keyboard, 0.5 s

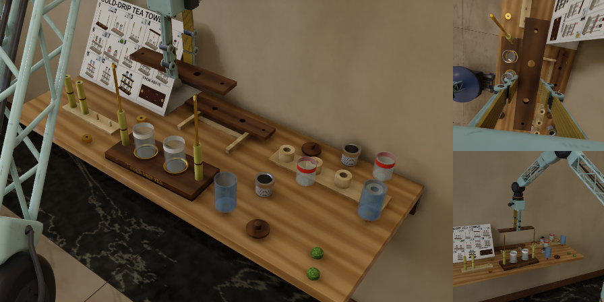R -122 665 1190, 1 100 2, 59 -3 81, 57. Base. Camera 957, 0 63 78, 100 0 0

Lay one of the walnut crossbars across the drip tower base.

> a57 r44 s62 q1 x10
